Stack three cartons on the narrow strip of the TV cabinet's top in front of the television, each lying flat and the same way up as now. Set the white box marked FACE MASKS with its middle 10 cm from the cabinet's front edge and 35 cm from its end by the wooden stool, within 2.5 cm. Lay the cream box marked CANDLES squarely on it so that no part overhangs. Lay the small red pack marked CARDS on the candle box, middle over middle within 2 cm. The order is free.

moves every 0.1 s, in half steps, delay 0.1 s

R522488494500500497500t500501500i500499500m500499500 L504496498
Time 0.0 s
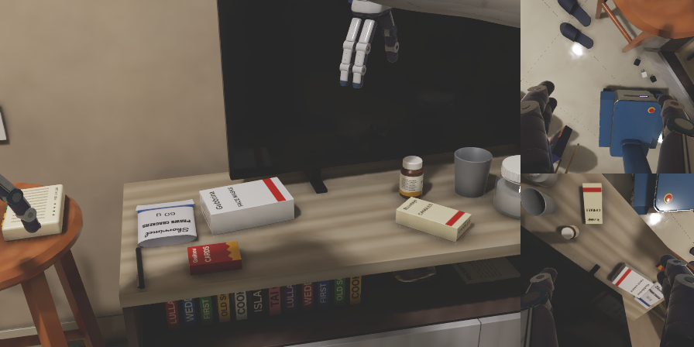C526 R543587524500600501440500420126t500425646i512574647m488574647e614486507 L411604418500600500560500580126t500575645i512426647m488426647e442471395

R518492496498492499500t500505500i500495500m500495500
R504492495497482500500
R494488501500466500500t500504500i500496500m500496500 L502500497
R486482505505446496500t500504500i500496500m500496500
R479478505510436497500i500496500m500496500
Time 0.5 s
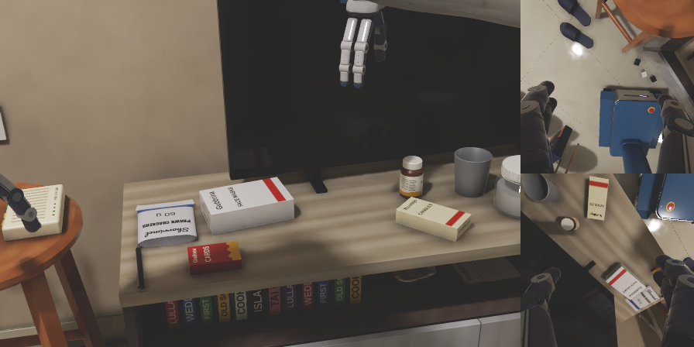C526 R539587525501600503463503407119t500431646i512568647m488568647e595467513 L411604418500600500560500580126t500575645i512426647m488426647e443471395

R476478499511434498500t500503500
R475486497512432501500
R475496497512432504500t500509502i500493501m500493501
R474506495512428504500t500502500i500498500m500498500
R470512497509424502500t500508501i500493501m500493501
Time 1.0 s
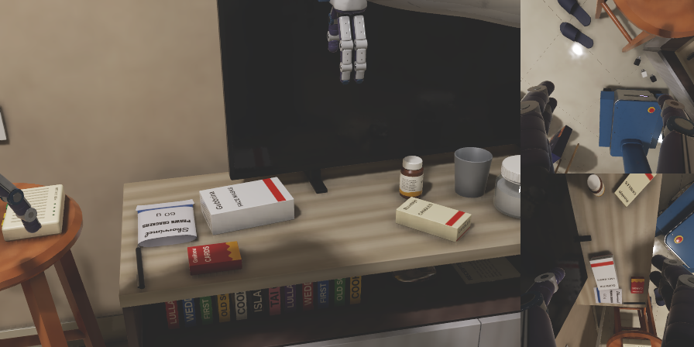C526 R528585526494599513527514405106t500438647i512561648m488561648e579459514 L411604418500600500560500580126t500575645i512426647m488426647e443471395

R467518501508420499500t500496498i500503499m500503499
R466522502510416500500t500496499i500504499m500504499
R466524500511410498500
R466526500511408498500
R466530500513410499500
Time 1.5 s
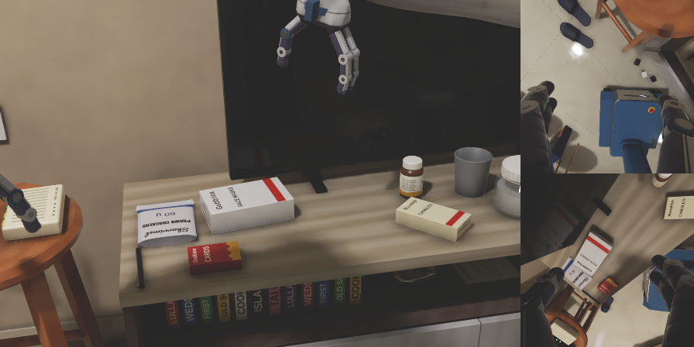C526 R516591528485598513587520455112t500435646i512564647m488564647e560459512 L411604418500600500560500580126t500575645i512426647m488426647e443471395

R464534498514406498500
R466534495512410497500
R468534494511416498500
R466538495512418501500
R466540495512418501500
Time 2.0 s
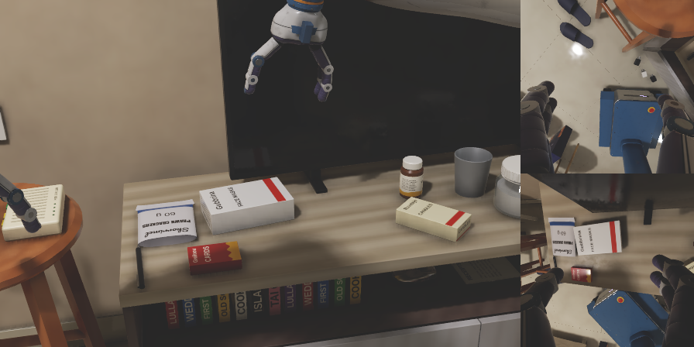C526 R504600530477597508591519537113t500434646i512564647m488564647e544465510 L411604418500600500560500580126t500575645i512426647m488426647e443471395

R469542492512416501500
R470542490510416503500
R470544490508418503500
R475546487505424504500
R479548485505430504500
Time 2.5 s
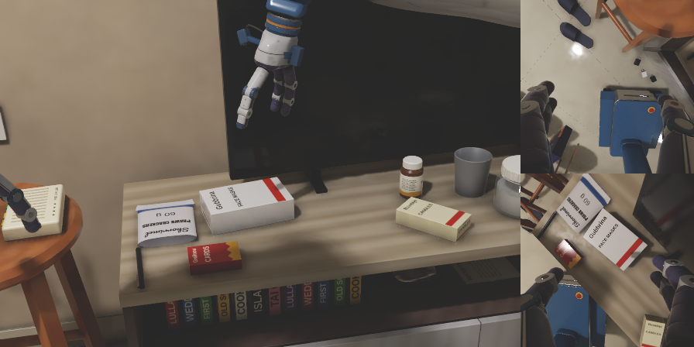C526 R494611529475597495540515591113t500434646i512564647m488564647e533478507 L411604418500600500560500580126t500575645i512426647m488426647e443471395

R481550489506436505500
R482548497506442505500
R484542508511452505500
R487538515514458505500
R490534517514466505500
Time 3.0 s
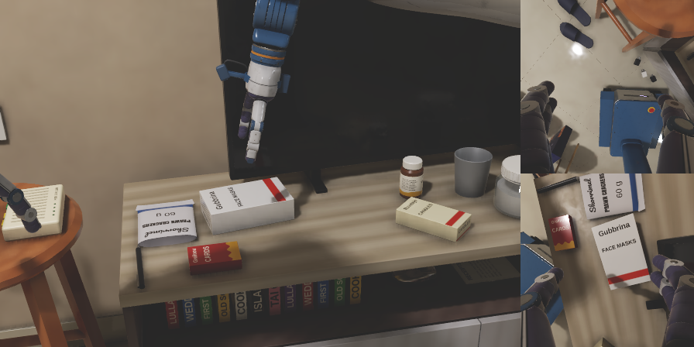C526 R488625530476597490489508599113t500434646i512564647m488564647e527495503 L411604418500600500560500580126t500575645i512426647m488426647e443471395

R494530515512472504500
R496524512510480503500
R501516506508486503500
R504506501
hold
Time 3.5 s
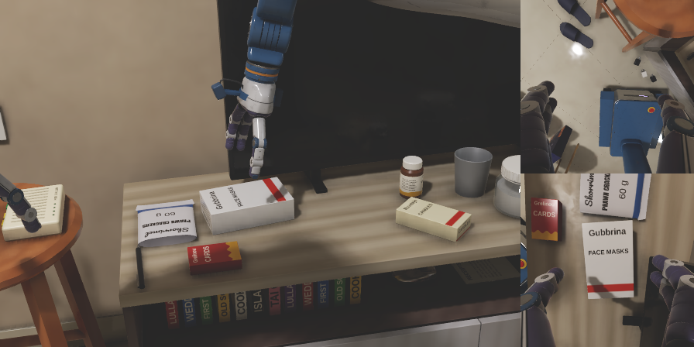C526 R487631533476597493471500596113t500434646i512564647m488564647e526504501 L411604418500600500560500580126t500575645i512426647m488426647e443471395

R506494495502500501500
hold
hold
hold
hold
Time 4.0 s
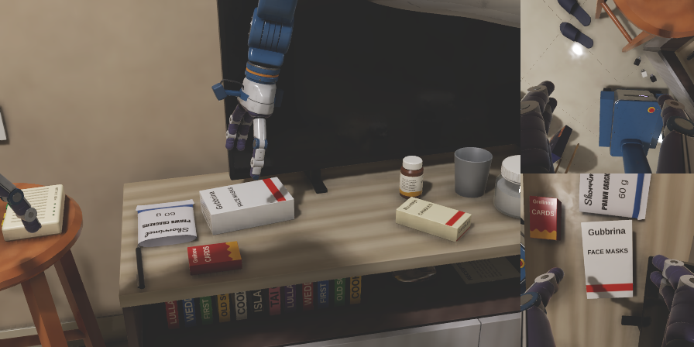C526 R487631533476597493471500596113t500434646i512564647m488564647e526503501 L411604418500600500560500580126t500575645i512426647m488426647e443471395

hold
R506494495
hold
hold
hold
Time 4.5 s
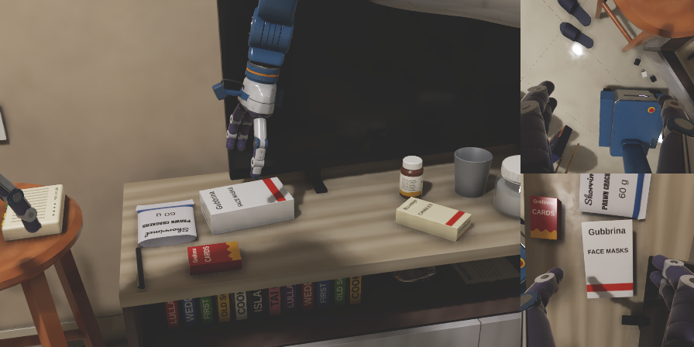C526 R487631533476597493471500596113t500434646i512564647m488564647e526503501 L411604418500600500560500580126t500575645i512426647m488426647e443471395

R505504494e498544489 L502506497e496540502
R505518494e498560489 L502522497e496556502
R504534495e499574487 L503536500e495570504
R504538495e499580487 L503540500e496574505
R504532495e500570490 L503534500e496568502
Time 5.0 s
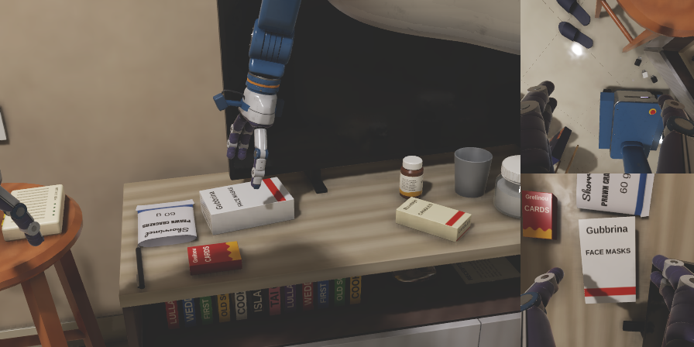C526 R487639533476597493471500596113t500434646i512564647m488564647e526510501 L411612418500600500560500580126t500575645i512426647m488426647e442479395

R505516496e499556492 L502520497
R506502495
hold
hold
hold
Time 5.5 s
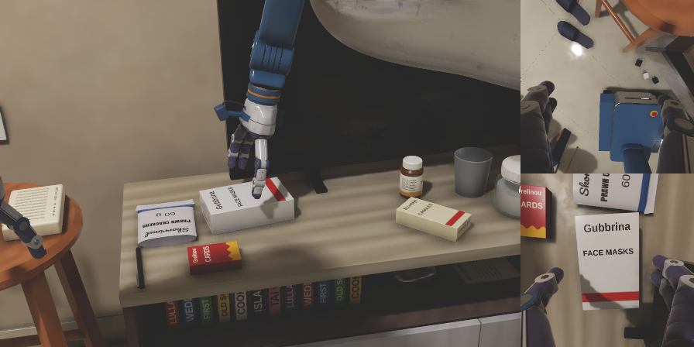C526 R487641533476597493471500596113t500434646i512564647m488564647e526513501 L411614418500600500560500580126t500575645i512426647m488426647e443481394

hold
R504508495
R504520495500500500500
R504538495
R504548495500500500500 L503498500
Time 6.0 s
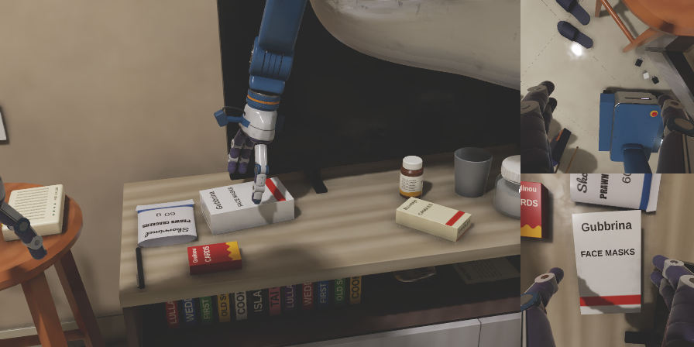C526 R487646533477597493471500596113t500434646i512564647m488564647e527520499 L411614418500600500560500580126t500575645i512426647m488426647e443481394

R505538494
R506518492
R506500492
hold
hold
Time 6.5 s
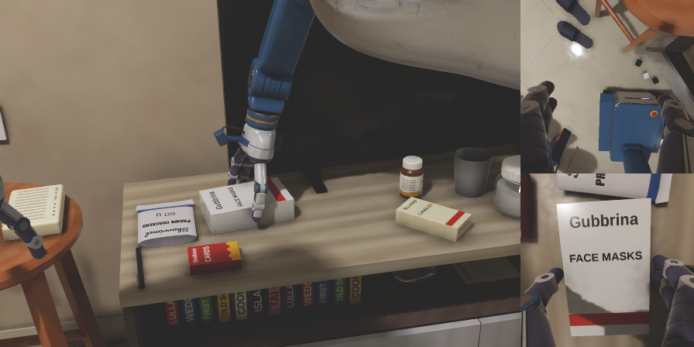C526 R486653534477597493471500596113t500434646i512564647m488564647e529530496 L411614418500600500560500580126t500575645i512426647m488426647e443482395

R509492492t500508500i500494500m500494500
R509494492t500514500i500488500m500488500
Rt500512500i500488500m500488500
Rt500506500i500495500m500495500
Rt500496500i500499500m500499500
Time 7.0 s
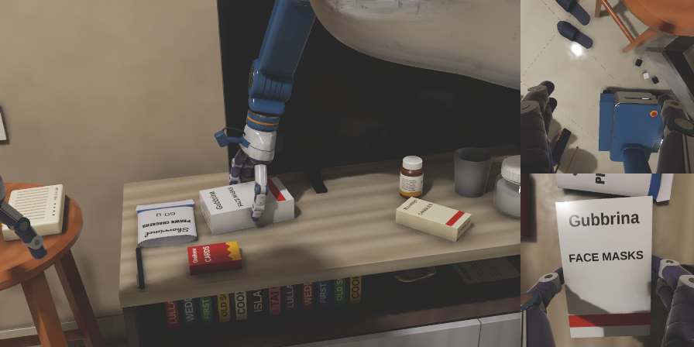C526 R486654534477597493471500596096t500443645i512556646m488556646e529531496 L411614418500600500560500580126t500575645i512426647m488426647e443482395

Rt500501501i500496501m500496501
Rt500507502i500492501m500492501
Rt500509501i500491501m500491501
Rt500512500i500489500m500489500
hold
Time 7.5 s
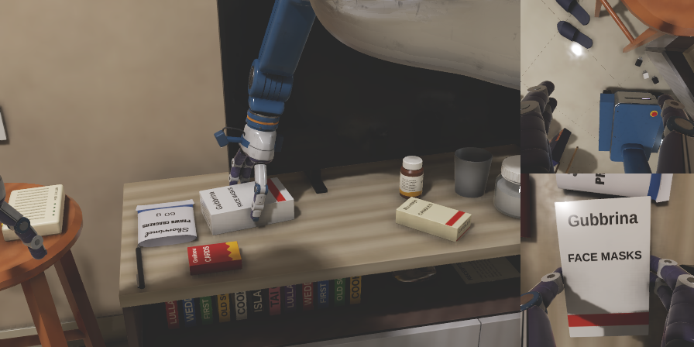C526 R486654534477597493471500596095t500442646i512554647m488554647e529530496 L411614418500600500560500580126t500575645i512426647m488426647e443482395

R507488490
R506476492t500512501
R509462492
R523450482502502501500
R542444466502506501500
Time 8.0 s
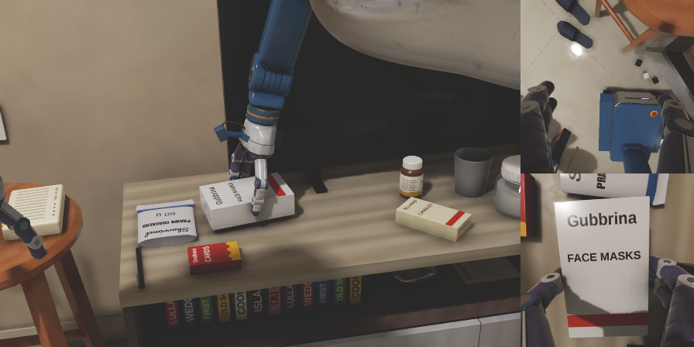C526 R488648533477597494472500596094t500442646i512553647m488553647e527521499 L411614418500600500560500580126t500575645i512426647m488426647e443482395

R564458450499508502500
R582480436497508500500
R589500429497510500500
R587508430499510502500
R581512433500506503500
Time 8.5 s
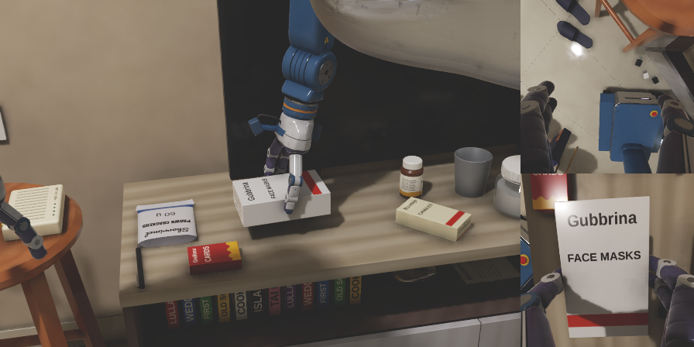C526 R507645519476597495482501598094t500442646i512553647m488553647e531508505 L411614418500600500560500580126t500575645i512426647m488426647e443482395

R573516437502504501500
R556520451500504500500
R533520469
R513512482
hold
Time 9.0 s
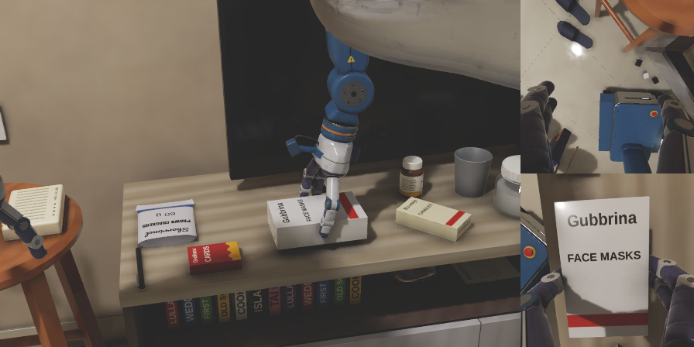C526 R518651511476597496485500599094t500442646i512553647m488553647e534513506 L411614418500600500560500580126t500575645i512426647m488426647e443482395

hold
hold
R505496489
R504500491502500501500
R503504492503500500500
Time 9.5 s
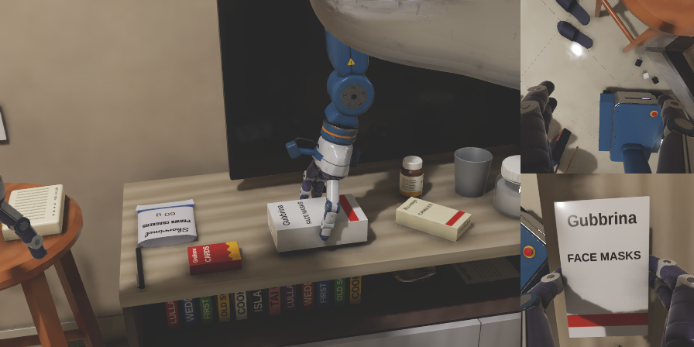C526 R518652511476597496485500599094t500442646i512553647m488553647e533514506 L411614418500600500560500580126t500575645i512426647m488426647e443482395

R503504492
R504504491
hold
hold
R504494491
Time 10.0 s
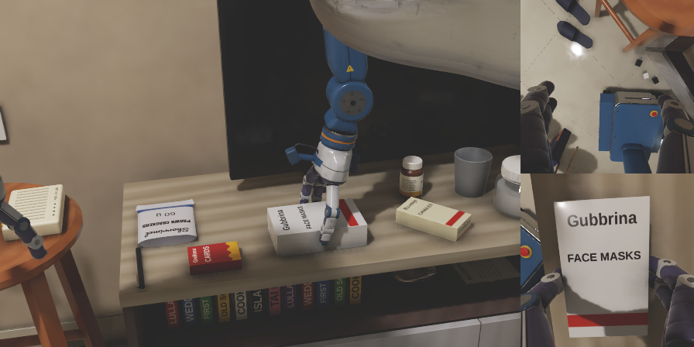C526 R518654511476597497485500599094t500442646i512553647m488553647e533515505 L411614418500600500560500580126t500575645i512426647m488426647e443482395

hold
R504496491t500511501i500493500m500493500
Rt500504500i500497500m500497500
R505492489t500499500i500501500m500501500
Rt500497500i500502500m500502500
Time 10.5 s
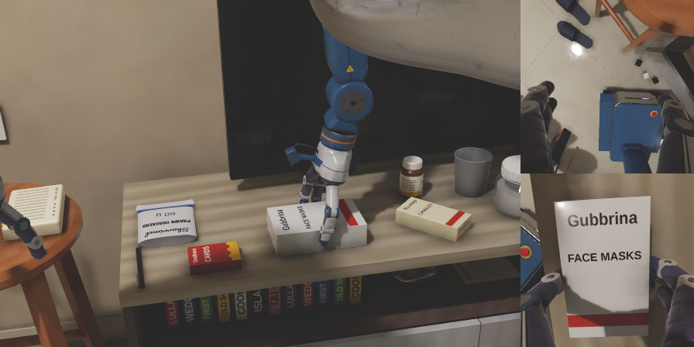C526 R518654511476597497485500599096t500441645i512554646m488554646e533515505 L411614418500600500560500580126t500575645i512426647m488426647e443482395

Rt500495500i500504500m500504500
R506484492t500491500i500511500m500511500
R506472492t500494500i500509500m500509500
R514452491499504502500t500498500
R528436493499512502500
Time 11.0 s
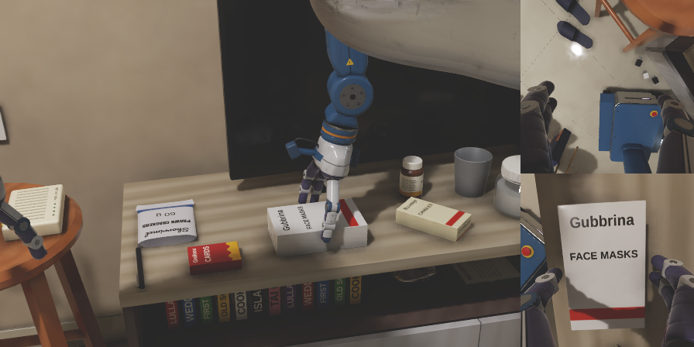C526 R519646511476597497487500599114t500433645i512564647m488564647e535510507 L411614418500600500560500580126t500575645i512426647m488426647e443482395

R554448495500522500500
R578476498500534500500
R593494502502540501500
R595500503502542501500
R591502505500540500500
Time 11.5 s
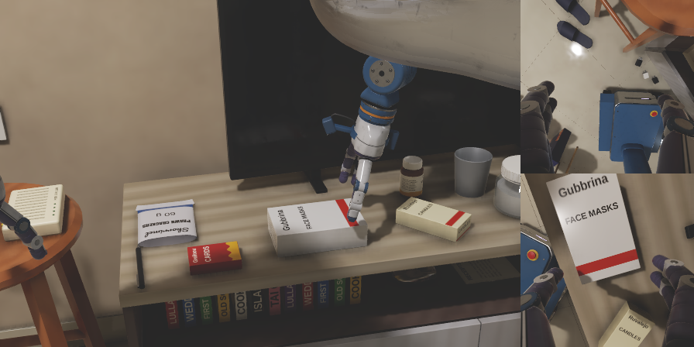C526 R538642513475597505517499599113t500434645i512564647m488564647e552505515 L411614418500600500560500580126t500575645i512426647m488426647e443482395

R594502507500540500500
R594504504500540500500
R592504503500540500500
R588506505500540500500
R580504506500536500500
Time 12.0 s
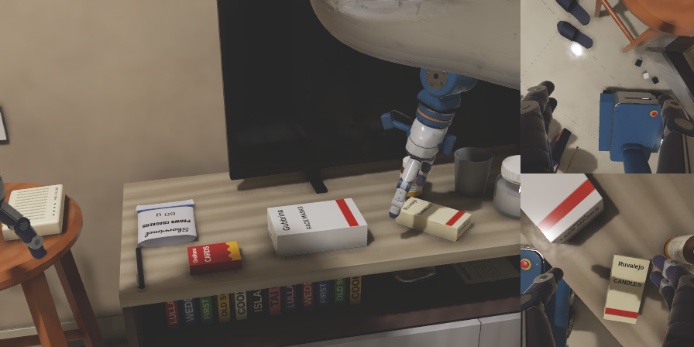C526 R562644515478597514552500585113t500434645i512564647m488564647e572508518 L411614418500600500560500580126t500575645i512426647m488426647e443482395

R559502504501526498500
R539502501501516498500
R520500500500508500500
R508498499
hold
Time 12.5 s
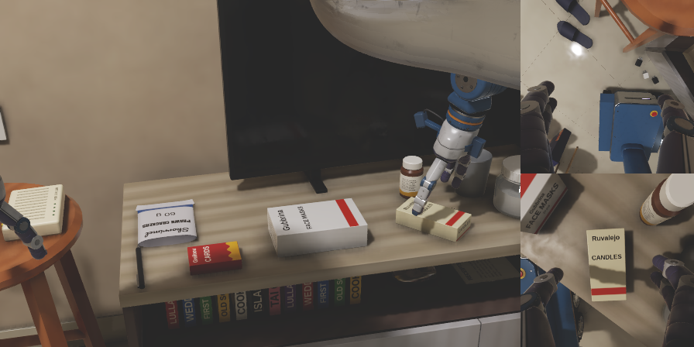C526 R572645516481597517564500577113t500434645i512564647m488564647e579509517 L411614418500600500560500580126t500575645i512426647m488426647e443482395

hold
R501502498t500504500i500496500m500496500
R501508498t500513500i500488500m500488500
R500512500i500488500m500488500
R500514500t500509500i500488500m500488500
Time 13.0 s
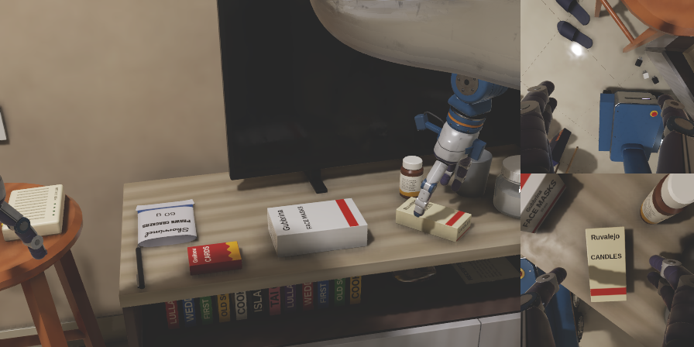C526 R572647516481597516564500577094t500444645i512555647m488555647e576511517 L411614418500600500560500580126t500575645i512426647m488426647e443482395

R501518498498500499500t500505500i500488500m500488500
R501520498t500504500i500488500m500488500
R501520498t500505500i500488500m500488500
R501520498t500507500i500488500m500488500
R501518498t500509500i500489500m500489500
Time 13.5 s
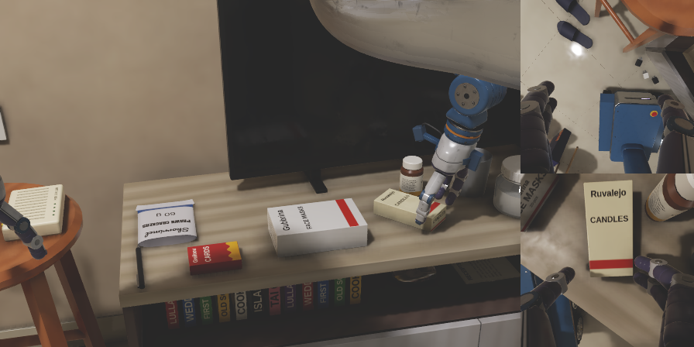C526 R572653516481597516564500577070t500451645i512539647m488539647e569518515 L411614418500600500560500580126t500575645i512426647m488426647e443482395

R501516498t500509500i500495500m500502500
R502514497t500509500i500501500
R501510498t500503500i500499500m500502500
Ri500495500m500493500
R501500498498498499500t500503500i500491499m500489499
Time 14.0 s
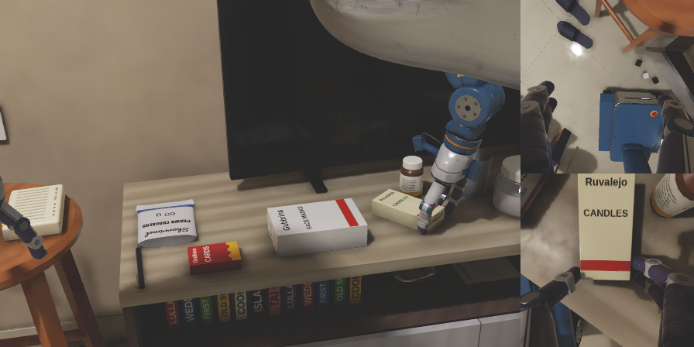C526 R571656516481597516564500577059t500459646i512535647m488537647e566522514 L411614418500600500560500580126t500575645i512426647m488426647e443482395

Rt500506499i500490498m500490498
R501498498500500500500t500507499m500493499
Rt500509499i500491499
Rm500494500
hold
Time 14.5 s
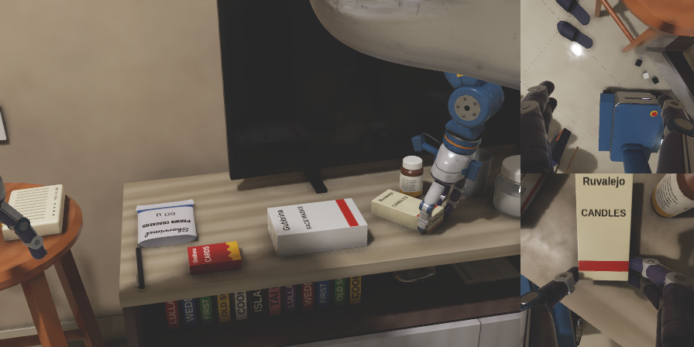C526 R571656516482597515564500577055t500459645i512532646m488531646e566522514 L411614418500600500560500580126t500575645i512426647m488426647e443482395

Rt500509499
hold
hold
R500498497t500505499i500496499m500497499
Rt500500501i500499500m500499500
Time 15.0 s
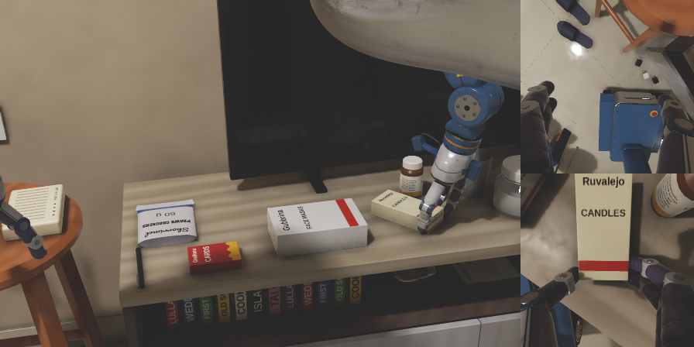C526 R571656516482597515564500577055t500459645i512532647m488531647e565522514 L411614418500600500560500580126t500575645i512426647m488426647e443482395

R498498496t500498500i500502500m500502500
R497498498t500496500i500504500m500504500
R493498502t500490500i500514500m500516500
R488498509500502500500t500491500i500514500
R480498517500504500500t500497500i500510500m500511500
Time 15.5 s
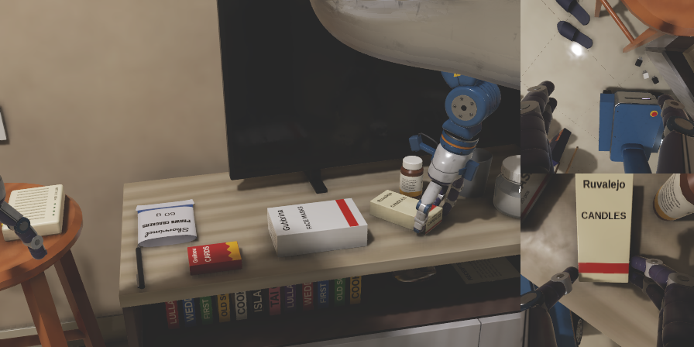C526 R569656516482597515564500577075t500450646i512543647m488542647e564521514 L411614418500600500560500580126t500575645i512426647m488426647e443482395

R472498524500506500500t500503500i500503500
R469498525500506500500m500501500
R469498525502506501500
R478496516
R488496509500502500500
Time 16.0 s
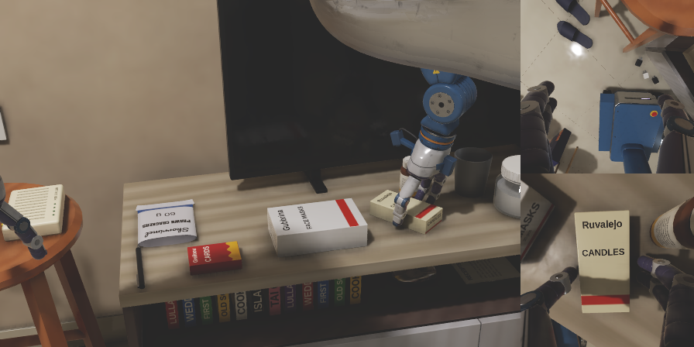C526 R562656523482597517568500574076t500453646i512546647m488546647e560520514 L411614418500600500560500580126t500575645i512426647m488426647e443482395

R495498504
hold
hold
hold
hold
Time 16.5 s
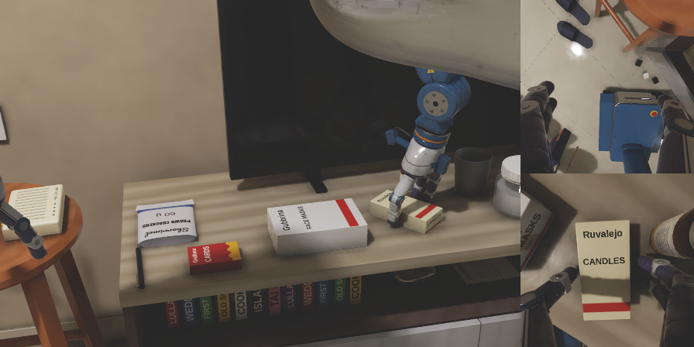C526 R561656524483597516568500573076t500453646i512546647m488546647e559520514 L411614418500600500560500580126t500575645i512426647m488426647e443482395

hold
R501496496
hold
R502496497
hold
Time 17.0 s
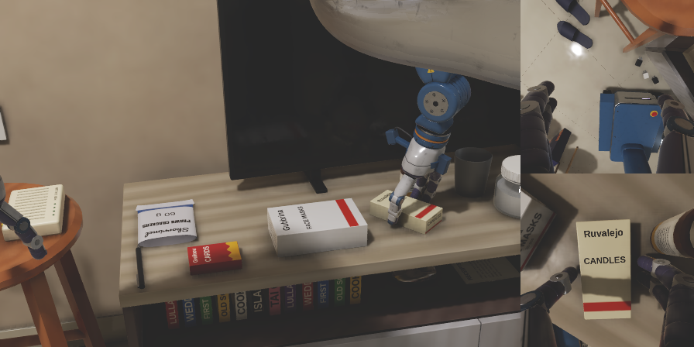C526 R561656524483597516568500573076t500453646i512546647m488546647e559520514 L411614418500600500560500580126t500575645i512426647m488426647e443482395

hold
R500500497t500505500i500495500m500495500
Rt500511500i500489500m500489500
Ri500488500m500489500
R502498497t500511500i500489500m500488500
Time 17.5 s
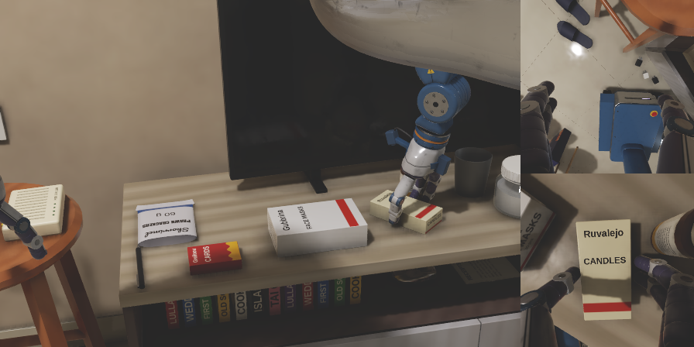C526 R561657524482597517568500573060t500461646i512538647m488538647e559520514 L411614418500600500560500580126t500575645i512426647m488426647e443482395

Rt500503499i500498499m500498499
Rt500505499i500497499m500497499
Rt500509498i500494499m500495499
hold
Rt500510498i500492499m500493499
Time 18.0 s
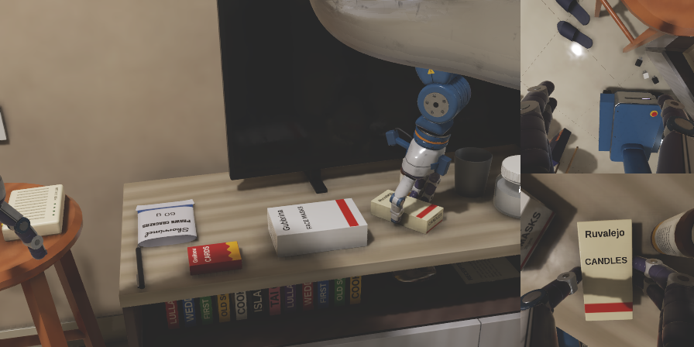C526 R561657524482597516568500573055t500463645i512536647m488536646e559520513 L411614418500600500560500580126t500575645i512426647m488426647e443482395

Ri500492499m500492499
Rt500509499
hold
R502494497
R502482497
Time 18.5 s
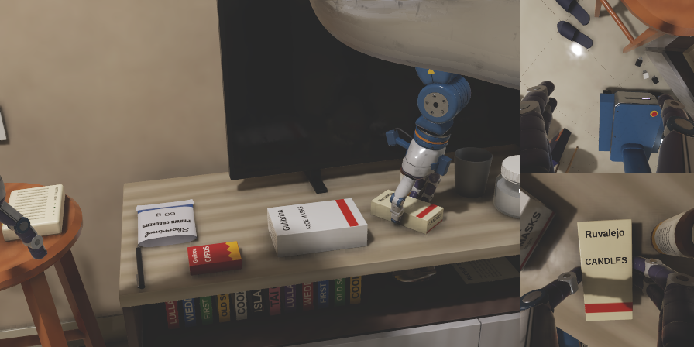C526 R561656524483597516568500573055t500463645i512536647m488535646e559520514 L411614418500600500560500580126t500575645i512426647m488426647e443482395

R498464496500498500500
R485438494500490500500
R468422489500480500500
R445432480499466502500
R426456473499454502500
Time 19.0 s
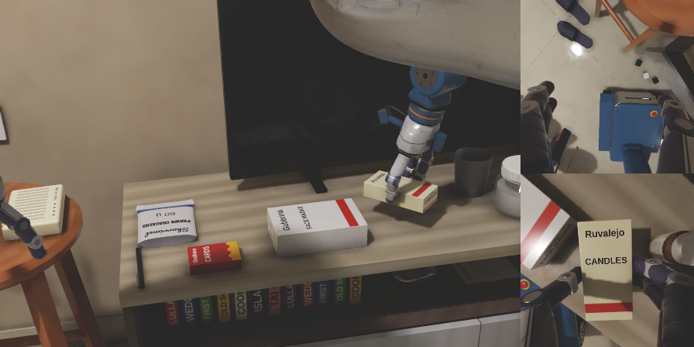C526 R554642521480597514556500583055t500463645i512536647m488535646e567505518 L411614418500600500560500580126t500575645i512426647m488426647e443482395

R415478470499448502500
R412488468499446502500
R410490466500444500500
R413490466500444500500
R418494467499448502500
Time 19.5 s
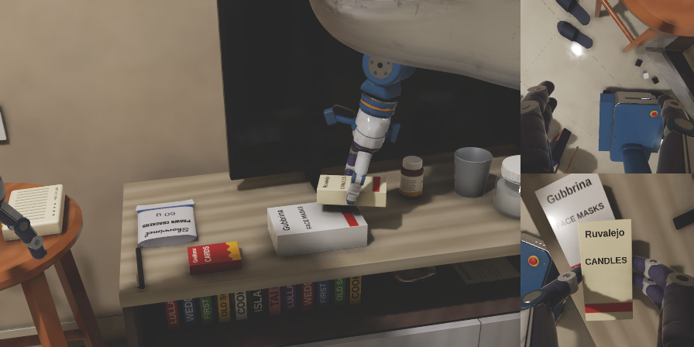C526 R527640513476597501504500600055t500463645i512536647m488535646e547501514 L411614418500600500560500580126t500575645i512426647m488426647e443482395

R431500469499456502500
R458508476499472502500
R480514483499486502500
R497508488500494503500
hold
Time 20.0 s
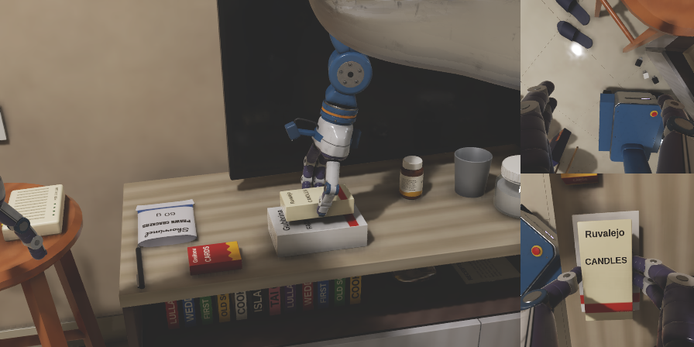C526 R518643510476597495485501599055t500463645i512536647m488535646e536504509 L411614418500600500560500580126t500575645i512426647m488426647e443482395

hold
hold
hold
hold
R504496491
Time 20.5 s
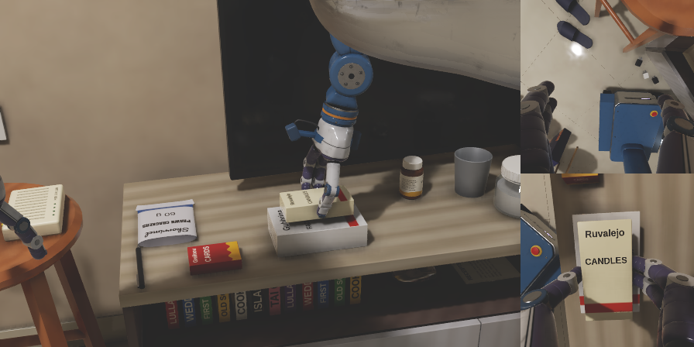C526 R518643510476597496485501599055t500463645i512536647m488535646e536504509 L411614418500600500560500580126t500575645i512426647m488426647e443482395

hold
R504494491500500500500
hold
hold
R505498489
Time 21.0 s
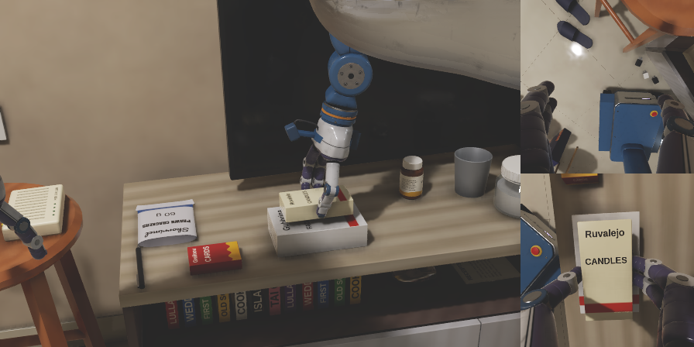C526 R518643511476597495485501599055t500463645i512536647m488535646e536504509 L411614418500600500560500580126t500575645i512426647m488426647e443482395

R506502492
R506506492503502500500
R505506489
R505506489
hold
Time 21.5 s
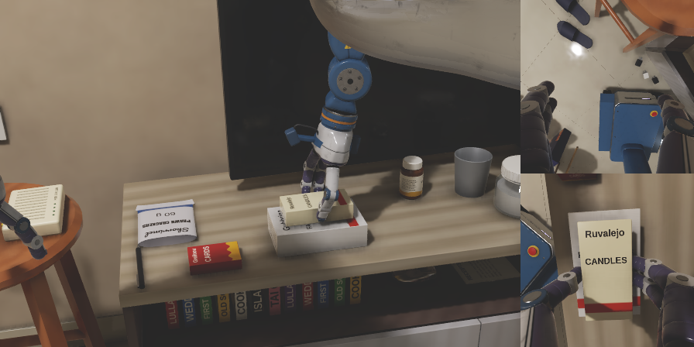C526 R518645511477597497485500599055t500463645i512536647m488535646e535507508 L411614418500600500560500580126t500575645i512426647m488426647e443482395

R504496491
hold
hold
Rt500507499i500495499m500495499
R505494489t500502500i500498500m500499500
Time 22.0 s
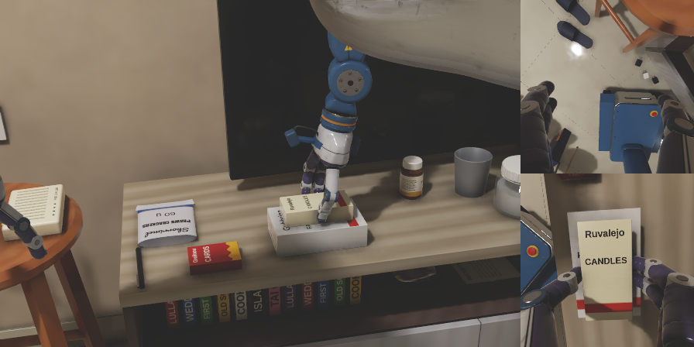C526 R518645511477597497485500599055t500463645i512535647m488535646e534507508 L411614418500600500560500580126t500575645i512426647m488426647e443482395

Rt500499500i500501500m500501500
R504492491t500496500i500503500m500503500
R504482491t500495500i500505500m500505500
R501468488t500482500i500518500m500517500
R484450481499500502500t500485500i500515500m500515500
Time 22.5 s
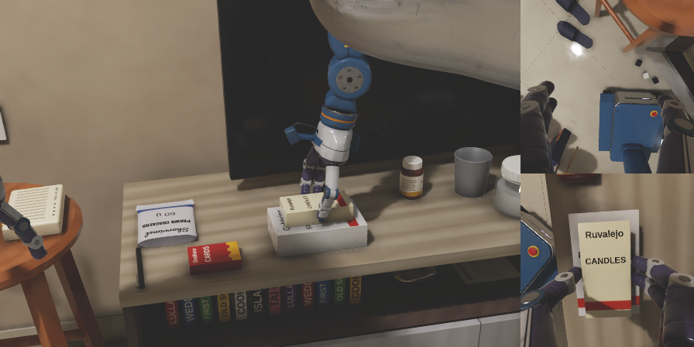C526 R518643511477597497486500599069t500456646i512542647m488542647e535504508 L411614418500600500560500580126t500575645i512426647m488426647e443482395

R461442472t500490500
R437458461
R422482455
R418502452
R420516451
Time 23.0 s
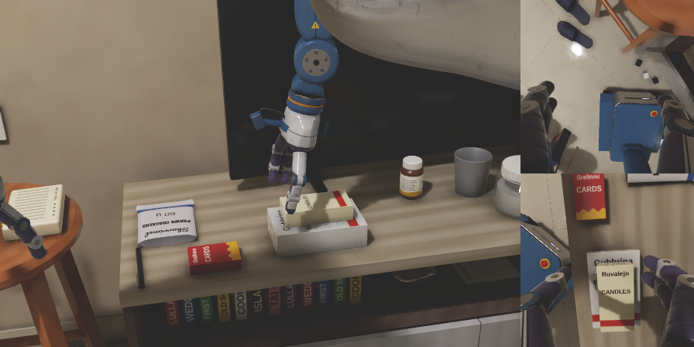C526 R499636503477597496485500599089t500446646i512553647m488553647e521497499 L411614418500600500560500580126t500575645i512426647m488426647e443482395

R423528453499498502500
R429534455
R436534458500500500500
R447530461
R466520468502502501500
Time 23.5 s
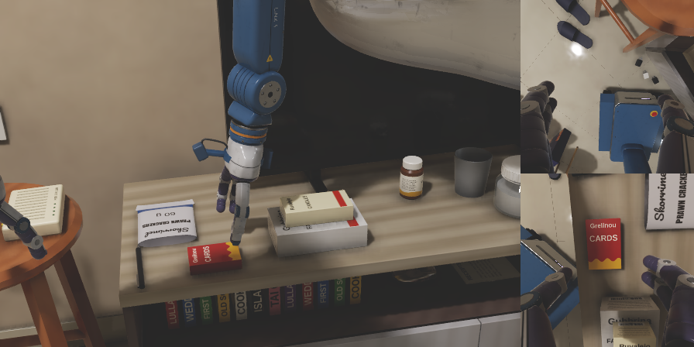C526 R477645495478597495484501599089t500446646i512553647m488553647e509509484 L411614418500600500560500580126t500575645i512426647m488426647e443481395

R488508476
R503500482
hold
hold
hold
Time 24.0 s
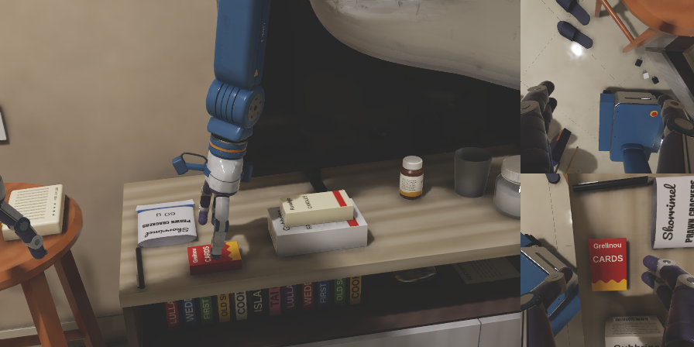C526 R472648493478597496485501599089t500446646i512553647m488553647e507512482 L411614418500600500560500580126t500575645i512426647m488426647e443482395

R518500489500500500500t500514500i500488500m500488500
R518512489500500497500
R520524490i500488500m500488500
R520532490500500503500i500488500m500488500
R517526490i500488500m500488500
